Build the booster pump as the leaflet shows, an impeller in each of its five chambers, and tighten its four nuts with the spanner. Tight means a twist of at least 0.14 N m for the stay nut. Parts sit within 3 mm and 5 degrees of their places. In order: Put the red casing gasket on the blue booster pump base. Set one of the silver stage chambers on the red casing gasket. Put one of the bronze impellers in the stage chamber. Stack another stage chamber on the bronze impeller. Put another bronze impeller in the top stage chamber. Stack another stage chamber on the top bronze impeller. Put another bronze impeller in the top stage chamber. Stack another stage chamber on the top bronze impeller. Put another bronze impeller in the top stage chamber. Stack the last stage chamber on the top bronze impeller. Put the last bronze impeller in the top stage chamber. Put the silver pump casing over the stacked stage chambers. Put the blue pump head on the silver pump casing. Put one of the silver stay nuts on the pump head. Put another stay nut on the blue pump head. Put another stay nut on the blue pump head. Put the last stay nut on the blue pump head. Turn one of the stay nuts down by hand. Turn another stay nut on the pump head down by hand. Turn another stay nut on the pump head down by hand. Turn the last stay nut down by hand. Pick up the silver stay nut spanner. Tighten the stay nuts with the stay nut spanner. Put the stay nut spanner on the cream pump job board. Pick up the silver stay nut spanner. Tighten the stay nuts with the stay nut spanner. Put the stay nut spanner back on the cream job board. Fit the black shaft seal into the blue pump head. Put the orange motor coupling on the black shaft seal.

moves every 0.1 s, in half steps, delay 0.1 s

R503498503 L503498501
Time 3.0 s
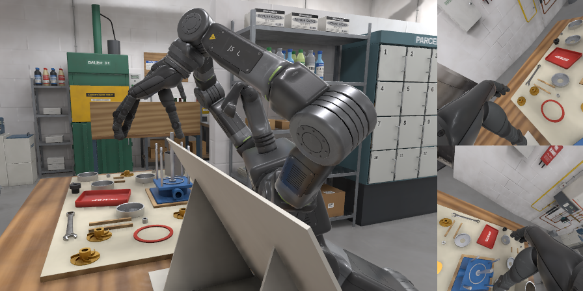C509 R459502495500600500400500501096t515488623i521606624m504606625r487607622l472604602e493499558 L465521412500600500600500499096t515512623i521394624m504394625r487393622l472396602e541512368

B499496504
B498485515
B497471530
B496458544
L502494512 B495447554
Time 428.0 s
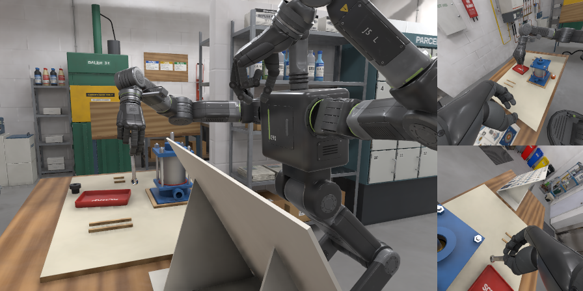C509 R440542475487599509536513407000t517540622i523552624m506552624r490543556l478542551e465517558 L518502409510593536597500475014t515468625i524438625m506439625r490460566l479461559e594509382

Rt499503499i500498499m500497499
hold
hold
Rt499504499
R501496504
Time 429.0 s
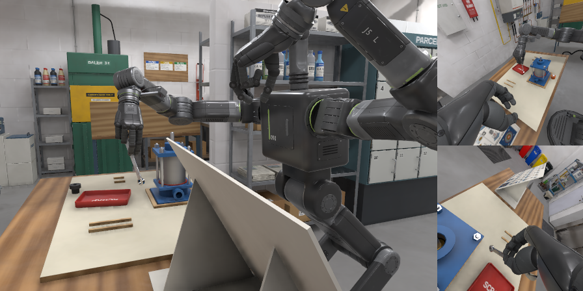C509 R438542476488599509532512406000t517540623i523551624m506551624r490543556l478542551e465517559 L518502409510593536597500475014t515468625i524438625m506439625r490460566l479461559e594509382

R480494522501516497500
R477496530501522496500t499505499m500497499
R472496535502528493500
R470496540501534491500
R471496544500540489500i499497499m500496498
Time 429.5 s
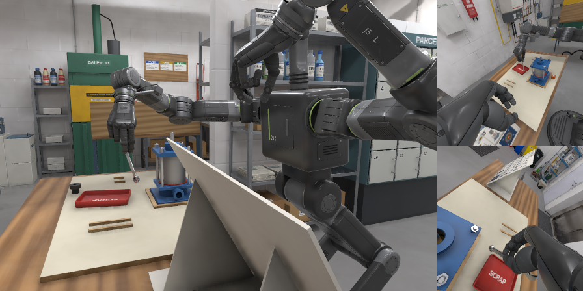C509 R432542483494599512515513402000t517540623i524551624m506551624r490543556l478542551e464517562 L518502409510593536597500475014t515468625i524438625m506439625r490460566l479461559e594509382

R472498546500542489500m500495498
R476498545500540489500t499505498
R477498544500540489500t499506498
R479500543499540490500i499497499
R480500545499542490500e505500545
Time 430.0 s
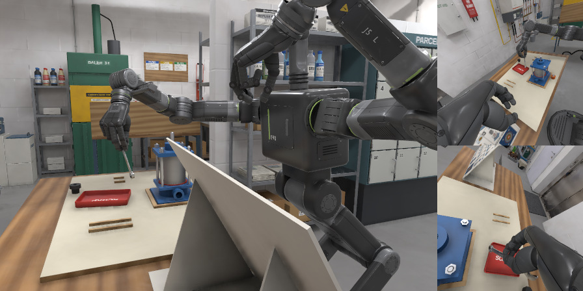C509 R426542493508599512483513402000t517540623i523550624m506551625r490543556l478542551e464517570 L518502409510593536597500475014t515468625i524438625m506439625r490460566l479461559e594509382

R482502545497542491500
R484500544497540491500
R486504543497540491500
R486502545495540491500
R488504545495542491500
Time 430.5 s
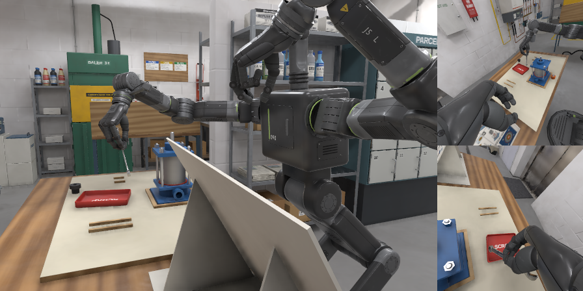C509 R422543503519598505451514414000t517540623i523550624m506551625r490543556l478542551e465518581 L518502409510593536597500475014t515468625i524438625m506439625r490460566l479461559e594509382

R489504546493540492500
R491504546493540492500
R491504546493540492500
R493506545493542492500
R493508547494542494500e517502549
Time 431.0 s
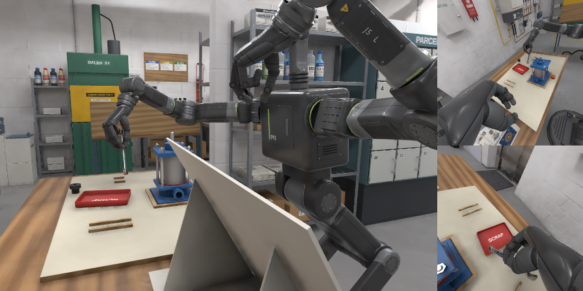C509 R420544513525596491426514435000t517540623i523550624m506551625r490543556l478542551e468521592 L518502409510593536597500475014t515468625i524438625m506439625r490460566l479461559e594509382

R496508548492540494500
R496508548492540494500
R498510549490540495500
R498512549490540495500
R501514551490540497500
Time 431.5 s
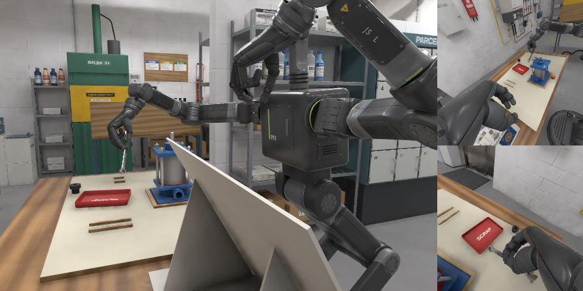C509 R418547523524594475408514463000t517540623i523550624m506551625r490543556l478542551e473522604 L518502409510593536597500475014t515468625i524438625m506439625r490460566l479461559e594509382

R504516552490540497500
R506518553490540497500
R508518552490538497500
R511520549491534499500
R510518541494526500500
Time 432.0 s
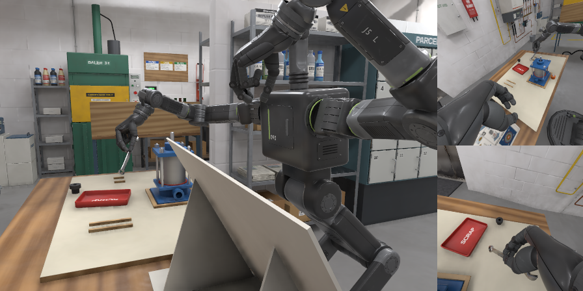C509 R419552536514590460401514496000t517540623i523550624m506551625r490543556l478542551e483525618 L518501409510593536597500475014t515468625i524438625m506439625r490460566l479461559e594509382

R509514531496520499500
R507510521496514499500
R505506515498508501500
hold
hold
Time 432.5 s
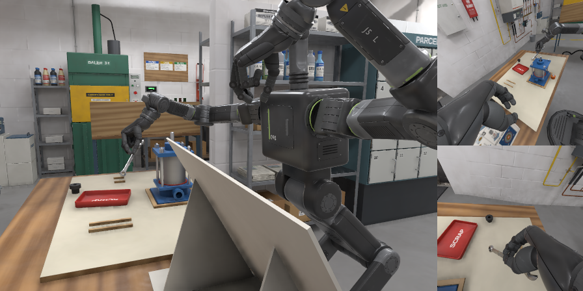C509 R420555541510589456401514507000t517540623i523550624m506551625r490543556l478542551e486526623 L518501409510593536597500475014t515468625i524438625m506439625r490460566l479461559e594509382

R503498501500500500500
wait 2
R503502503496504501500
R508508506492508503500
R516514509487512505500
R521518512483516506500
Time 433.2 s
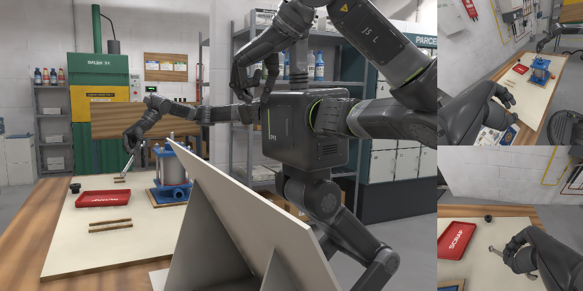C509 R421556541507588453401513510000t517540623i523550624m506551625r490543556l478542551e488526624 L518502409510593536597500475014t515468625i524438625m506439625r490460566l479461559e594509382

R524524513479520507500
R527528511477522506500
R529530511475522507500
R529530509475522507500
R528530507477522508500
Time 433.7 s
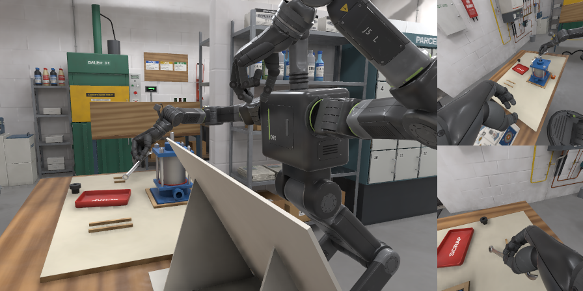C509 R427562543493578438404511524000t517540623i523550624m506551625r490543556l478542551e497526633 L518501409510593536597500475014t515468625i524438625m506439625r490460566l479461559e594509382

R528530507477522508500t500507498m499495498
R527530505477522506500
R527530503477522506500
R525530500477522506500
R523530500479520507500
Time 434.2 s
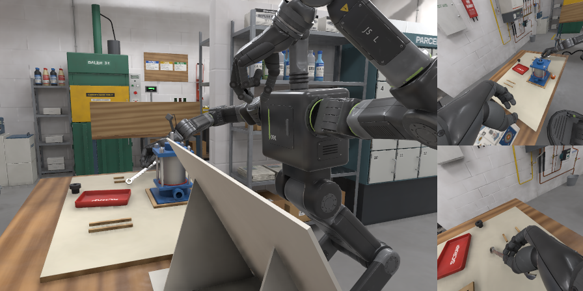C509 R432569544476564427409511540000t517540624i523550625m506550625r490543556l478542551e504526637 L519501409510593536597500475014t515468625i524438625m506439625r490460566l479461559e594509382

R521526499481518507500
R518522498483516506500
R514516497484514503500
R510512499488510502500
R506508500492506503500
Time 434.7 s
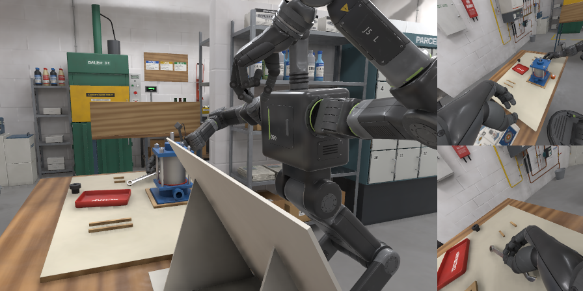C509 R436575544462551423415514550000t517540624i523550625m506550625r490543556l478542551e506530638 L519501409510593536597500475014t515468625i524438625m506439625r490460566l479461559e594509382

R504506499496504501500
R502502499
hold
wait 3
R499500498
hold
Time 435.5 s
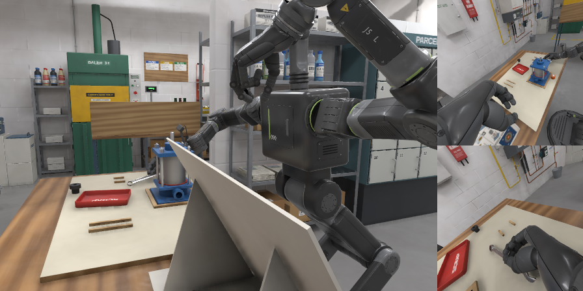C509 R437576543460549422416514552000t517540624i523550625m506550625r490543556l478542551e506531637 L519501409510593536597500475014t515468625i524438625m506439625r490460566l479461559e594509382

hold
hold
hold
Rt500504499i500498500m500497499
Rt500501500i500499500m500499500
Rt500499500i500501500m500501500
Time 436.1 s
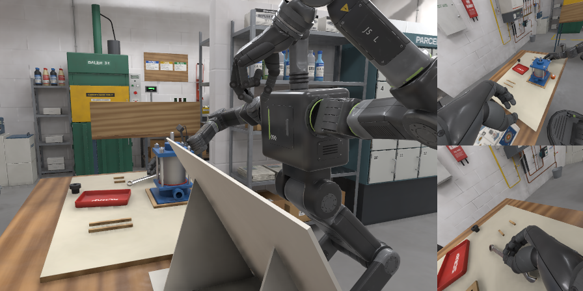C509 R437576543460549422416514552000t517540624i523551625m506550625r490543556l478542551e506532637 L519501409510593536597500475014t515468625i524438625m506439625r490460566l479461559e594509382

Rt500499500i500502500m500502500
Rt500498500i500503500m500503500
Rt500497500i500504500m500503500
R498500501t499491500i500511500m500511500r500500503l500499501
Rt498491500i500511500m500512500r500499504l501498505
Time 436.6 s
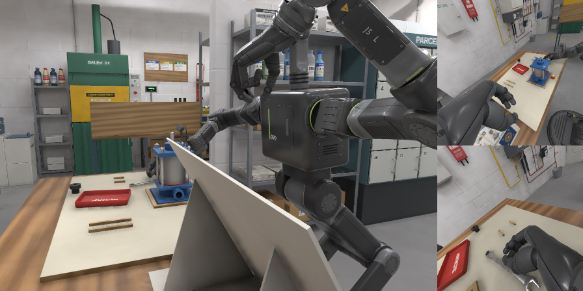C509 R437576543460549422416514552001t517537624i523553625m506553625r490543556l478542551e506532637 L519501409510593536597500475014t515468625i524438625m506439625r490460566l479461559e594509382

Rt498494500i500509500r500498507l500498504
Rt499497500l501498506
Rr500500503
Rr500500502l501500504
R501496502r500500502l500500502
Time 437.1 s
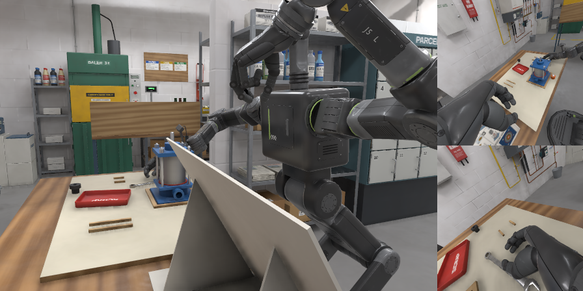C509 R437576543460549422416514552021t516529624i523565625m506565625r490541563l479539557e506532637 L519501409510593536597500475014t515468625i524438625m506439625r490460566l479461559e594509382

R504492505
R505486509r500499501
R507482514r500499501
R509476518
R512472521
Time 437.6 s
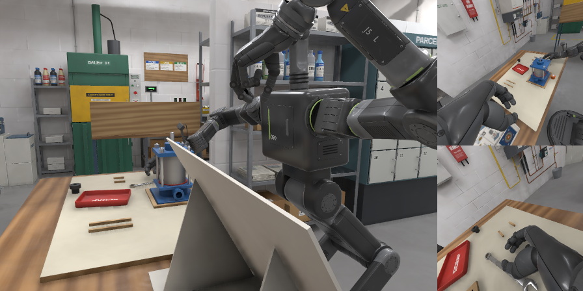C509 R438574545460549422416514552022t516528624i523565625m506565625r490540566l478539559e507529638 L519501409510593536597500475014t515468625i524438625m506439625r490460566l479461559e594509382

R509476520
R507486513
R501494504
hold
hold
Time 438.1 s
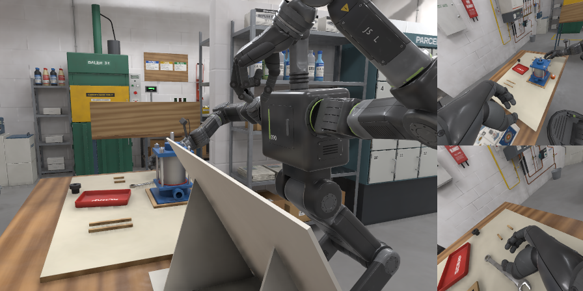C509 R440569548460549422416514552022t516528624i523565625m506565625r490540566l478539559e510524641 L519501409510593536597500475014t515468625i524438625m506439625r490460566l479461559e594509382

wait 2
Rt499496501i500506502m500498498
Rt499485502i498518503m499486487
Rt499471501i495530501m499481471
Rt500467499i495529498m500482459
Rt501475498i495523496m501492465
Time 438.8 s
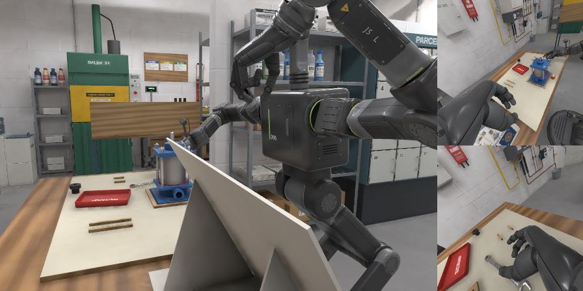C509 R440569548460549422416514552045t514509626i520588628m505548604r490540566l478539559e510524641 L519501409510593536597500475014t515468625i524438625m506439625r490460566l479461559e594509382

Rt501485497i496513497m501497482
Rm501499494
Rt500497499m500500496
Rt500506501i499498501
R500498500500496500500t500512501i500494501
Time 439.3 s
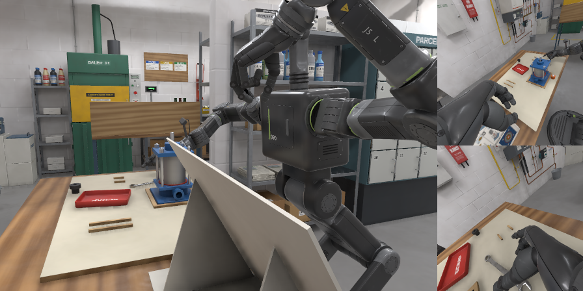C509 R440569548460549422416514552071t515488623i516605624m506543576r490540566l478539559e510524641 L519501409510593536597500475014t515468625i524438625m506439625r490460566l479461559e594509382

R499498498502492499500t500515500i500488501
R497498497506482498500t500512495i500488500
R496498495509474497500t500511489i500487493
R496498495514466497500t501512484i500487485
R495500493514462497500t501510487i501488484
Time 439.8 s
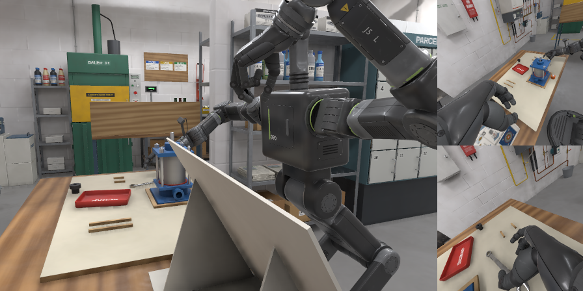C509 R440570547472553420410514541041t516509617i515586622m506543574r490540566l478539559e511522641 L519501409510593536597500475014t515468625i524438625m506439625r490460566l479461559e594509382

R495500493515460499500t501512492i501490489
R494498494515460499500t500511497i501490496
R494498494515460501500t501511499i501491499
R495498493515460501500i501495500
R497500492516460503500i501495500
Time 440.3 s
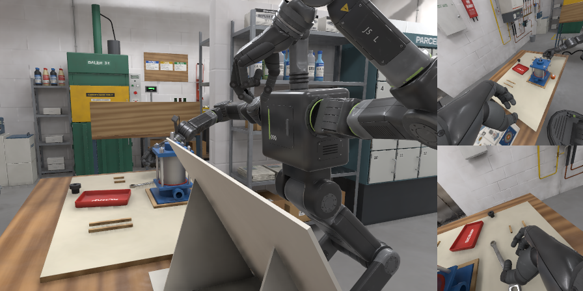C509 R439570546498563422401511511015t517526607i517569608m506543574r490540566l478539559e511521642 L519501410510593536597500475014t515468625i524438625m506439625r490460566l479461559e594509382

R497500492516460503500t499494499i500498499m500500499
R497500492515460505500t499495500i500498500m500501500
R497500492515460505500t500501500i500499500
R499500492513458506500t500503500m500500501e472514482
R499500490513458508500t501504500e472514482
